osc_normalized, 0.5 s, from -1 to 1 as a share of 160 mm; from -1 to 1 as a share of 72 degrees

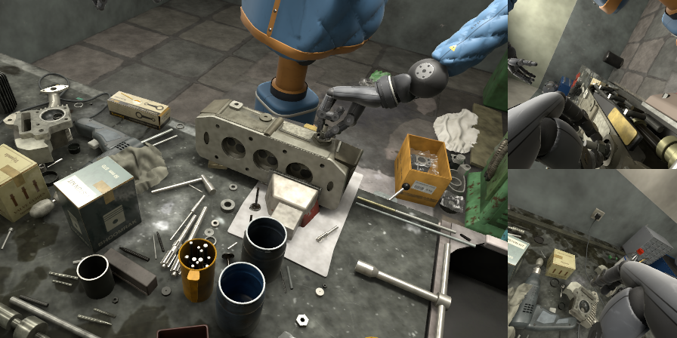R 524 79 366, 0 0 -100, 100 0 0, 96, tips 17 -13 122, 29 106 123, 6 107 125, -18 107 121. L 218 426 180, 46 -1 -89, -40 89 -21, 0, tips 15 -35 123, 25 -59 125, 6 -44 67, -13 -41 59. Camera 712 892 647, -42 -61 -68, -87 49 9

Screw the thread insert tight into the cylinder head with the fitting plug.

[0.000, 0.000, 0.000, 0.000, 0.000, 0.000, -1.00, 0.000, 0.000, 0.000, 0.000, 0.000, 0.000, 0.000, 0.000, 0.000, 0.000, 0.000, 0.000, 0.008, -0.004, -0.003, 0.001, 0.000, -0.447, 1.00, 0.008, 0.000, 0.000, 0.000, 0.006, -0.001, 0.000, -0.007, -0.009, -0.001, -0.012, -0.016]
